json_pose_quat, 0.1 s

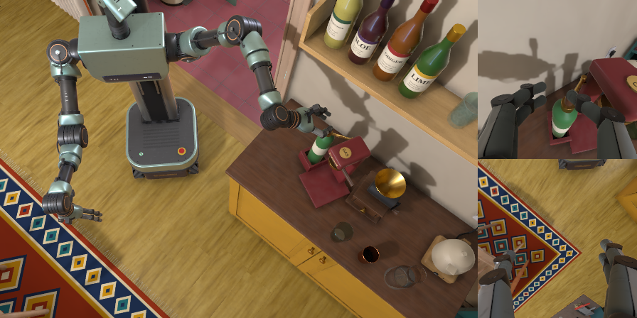R 653 -241 842, 0 0 -100, 0 100 0, 126, tips 0 -75 146, 12 74 147, -12 74 147. L 469 703 1184, -12 86 -49, 99 14 0, 30, tips 0 23 144, 12 -25 147, -12 -24 146. Camera 1045 302 2383, -36 6 -93, 9 100 3
{"right": {"position": [0.653, -0.241, 0.842], "rotation": [0.001, 0.000, 1.000, 0.002], "gripper": 0.126, "thumb": [0.000, -0.075, 0.146], "index": [0.012, 0.074, 0.147], "middle": [-0.012, 0.074, 0.147]}, "left": {"position": [0.469, 0.703, 1.184], "rotation": [0.378, -0.568, -0.652, -0.332], "gripper": 0.030, "thumb": [0.000, 0.023, 0.144], "index": [0.012, -0.025, 0.147], "middle": [-0.012, -0.024, 0.146]}}

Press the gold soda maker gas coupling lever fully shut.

{"right": {"position": [0.657, -0.238, 0.839], "rotation": [-0.002, 0.001, 1.000, -0.001]}, "left": {"position": [0.472, 0.702, 1.190], "rotation": [0.379, -0.569, -0.651, -0.331], "gripper": 0.053, "thumb": [0.000, 0.045, 0.148], "index": [0.012, -0.025, 0.146]}}
